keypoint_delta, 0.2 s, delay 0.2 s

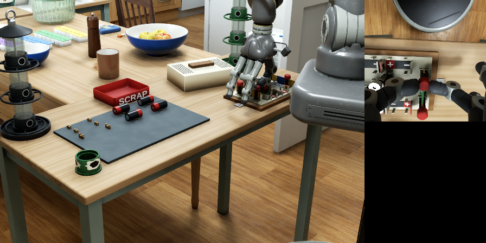R 236 584 1520, -3 100 -3, -71 -4 -70, 14, tips 0 -21 157, 30 95 176, 0 16 159, -30 95 176. Base. Camera 1403, 0 42 91, 100 -1 0

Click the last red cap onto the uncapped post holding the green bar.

R500503500490500490509501509t500518490i500502499m500473482r500501499 B500500500
